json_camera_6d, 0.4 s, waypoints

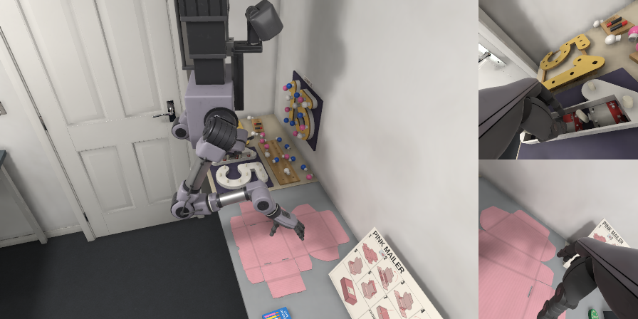R 194 304 1393, 2 84 54, 100 -5 4, 96, tips 15 -12 123, 26 105 124, 5 106 125, -16 106 122, -40 102 103. L -33 -31 1985, 2 78 63, 55 52 -66, 3, tips 14 -33 124, 21 -56 126, 5 -45 65, -12 -42 57, -28 -39 52. Base. Camera 2082, -2 -78 -63
{"right": {"position": [0.194, 0.304, 1.393], "rotation": [-0.064, -0.536, 0.842, 0.998, -0.053, 0.042], "gripper": 0.096, "thumb": [0.015, -0.012, 0.123], "index": [0.026, 0.105, 0.124], "middle": [0.005, 0.106, 0.125], "ring": [-0.016, 0.106, 0.122], "little": [-0.040, 0.102, 0.103]}, "left": {"position": [-0.033, -0.031, 1.985], "rotation": [0.838, -0.357, 0.412, 0.545, 0.520, -0.657], "gripper": 0.003, "thumb": [0.014, -0.033, 0.124], "index": [0.021, -0.056, 0.126], "middle": [0.005, -0.045, 0.065], "ring": [-0.012, -0.042, 0.057], "little": [-0.028, -0.039, 0.052]}, "base": [0.000, 0.000, 0.000]}

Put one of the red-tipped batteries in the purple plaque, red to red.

{"right": {"position": [0.195, 0.303, 1.393], "rotation": [-0.064, -0.536, 0.842, 0.998, -0.053, 0.042], "gripper": 0.096, "thumb": [0.015, -0.012, 0.123], "index": [0.026, 0.105, 0.124], "middle": [0.005, 0.106, 0.125], "ring": [-0.016, 0.106, 0.122], "little": [-0.040, 0.102, 0.103]}, "left": {"position": [-0.031, -0.028, 1.989], "rotation": [0.811, -0.381, 0.444, 0.585, 0.502, -0.637], "gripper": 0.000, "thumb": [0.016, -0.040, 0.122], "index": [0.020, -0.049, 0.123], "middle": [0.005, -0.045, 0.064], "ring": [-0.011, -0.041, 0.058], "little": [-0.027, -0.038, 0.053]}, "base": [0.000, 0.000, 0.000]}
